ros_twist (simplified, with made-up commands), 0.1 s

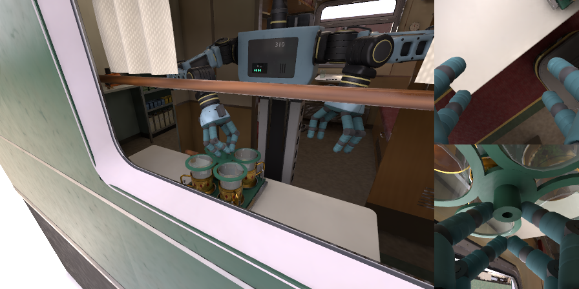R 517 23 881, 18 46 -87, -93 37 0, 19, tips 18 -17 131, 19 19 131, -19 7 129, -19 -6 129. L 399 272 915, 21 -17 -96, -63 -78 0, 74, tips 19 45 131, 19 -45 131, -19 -45 131, -19 45 131. Base. Camera 961 294 1154, -74 -50 -44, -54 84 -5

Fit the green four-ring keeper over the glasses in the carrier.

right_twist: {linear: {x: 0.000, y: -0.001, z: -0.033}, angular: {x: 0.00, y: 0.00, z: 0.00}}
right_gripper: {position: 0.004}
right_thumb: {thumb_x: 0.000, thumb_y: 0.000, thumb_z: 0.000}
right_index: {index_x: 0.000, index_y: 0.011, index_z: 0.000}
right_middle: {middle_x: 0.000, middle_y: 0.000, middle_z: 0.000}
right_ring: {ring_x: 0.000, ring_y: 0.000, ring_z: 0.000}
left_twist: {linear: {x: 0.000, y: 0.000, z: 0.000}, angular: {x: 0.00, y: 0.00, z: 0.00}}
left_gripper: {position: 0.073}
left_thumb: {thumb_x: 0.000, thumb_y: 0.000, thumb_z: 0.000}
left_index: {index_x: 0.000, index_y: 0.000, index_z: 0.000}
left_middle: {middle_x: 0.000, middle_y: 0.000, middle_z: 0.000}
left_ring: {ring_x: 0.000, ring_y: 0.000, ring_z: 0.000}
cmd_vel: {linear: {x: 0.000, y: 0.000}, angular: {z: 0.00}}
